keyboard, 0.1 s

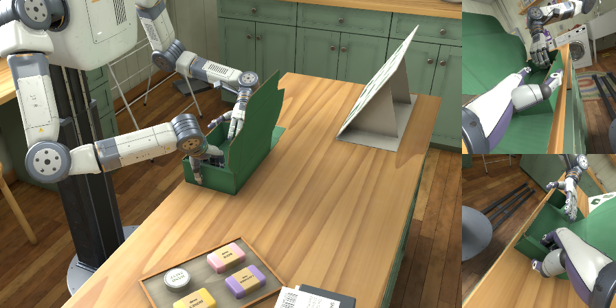R -106 796 1097, -3 100 -6, 40 7 91, 16, tips 15 34 123, 21 65 125, 4 66 124, -12 64 121, -27 64 109. L -27 812 1304, -27 86 -44, -3 44 90, 75, tips 91 -59 83, 27 -143 97, 4 -155 100, -18 -145 97, -40 -123 86. Base. Camera 1624, -2 55 84, 100 3 0

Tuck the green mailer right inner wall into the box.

R> f1 z2 middle 0 0 1 ring 0 1 1 L> x1
